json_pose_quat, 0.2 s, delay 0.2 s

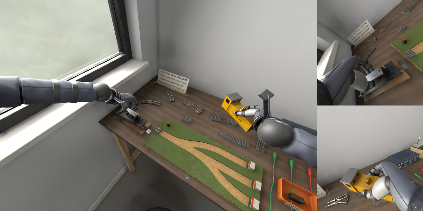R 505 -357 193, 73 24 -64, 32 -95 0, 41, tips 15 14 124, 21 70 126, 4 70 125, -13 70 122, -27 70 109. L 590 146 93, 0 0 -100, -82 57 0, 23, tips 16 -27 125, 24 -65 125, 7 -65 125, -10 -43 56, -22 -42 50. Base. Camera 130 0 609, 70 0 -72, 0 -100 0
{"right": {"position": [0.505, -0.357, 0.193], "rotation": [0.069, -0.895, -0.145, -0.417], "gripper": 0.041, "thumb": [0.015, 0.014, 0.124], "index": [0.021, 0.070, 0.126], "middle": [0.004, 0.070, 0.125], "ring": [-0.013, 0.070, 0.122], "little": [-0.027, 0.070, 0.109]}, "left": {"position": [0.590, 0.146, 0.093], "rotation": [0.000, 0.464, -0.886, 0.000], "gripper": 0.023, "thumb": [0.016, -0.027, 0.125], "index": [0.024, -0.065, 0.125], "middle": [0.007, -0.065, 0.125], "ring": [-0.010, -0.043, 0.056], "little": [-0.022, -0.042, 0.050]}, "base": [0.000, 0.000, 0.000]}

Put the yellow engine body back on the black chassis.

{"right": {"position": [0.513, -0.260, 0.198], "rotation": [0.098, -0.883, -0.206, -0.410], "gripper": 0.026, "thumb": [0.016, 0.036, 0.120], "index": [0.020, 0.059, 0.123], "middle": [0.004, 0.064, 0.123], "ring": [-0.012, 0.067, 0.121]}, "left": {"position": [0.590, 0.147, 0.104], "rotation": [0.002, 0.465, -0.885, -0.001], "gripper": 0.039, "thumb": [0.015, -0.017, 0.125], "index": [0.024, -0.076, 0.125], "middle": [0.006, -0.075, 0.125], "ring": [-0.010, -0.042, 0.058], "little": [-0.022, -0.042, 0.051]}}
